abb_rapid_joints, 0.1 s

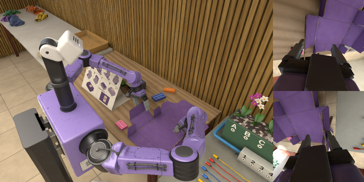R joints 108 53 58 93 -40 -75 44, 530 -229 148, -3 34 -94, 9 -94 -34, 59. L joints 100 41 69 103 -57 -67 80, 499 81 146, 3 -34 -94, 10 -94 34, 94. Torso joints 759. Base. Camera -69 -674 1043, 44 64 -63, 80 -59 -3
T_ROB_R: MoveAbsJ [107.8,53.1,58.5,93.4,-39.9,-75.1,44.3], vmax, fine, tool0;
T_ROB_R: g_MoveTo 58.8;
T_ROB_L: MoveAbsJ [100.5,41.3,69.4,103.2,-57.2,-67.3,80.2], vmax, fine, tool0;
T_ROB_L: g_MoveTo 94.0;
Set_torso [758.8];
Set_base [0.0,0.0,0.0];

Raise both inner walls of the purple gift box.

T_ROB_R: MoveAbsJ [107.6,50.7,59.9,94.7,-38.1,-72.8,46.0], vmax, fine, tool0;
T_ROB_R: g_MoveTo 39.8;
T_ROB_L: MoveAbsJ [99.2,37.2,71.8,101.0,-57.3,-65.0,81.4], vmax, fine, tool0;
T_ROB_L: g_MoveTo 54.0;
Set_base [-0.1,0.0,0.0];
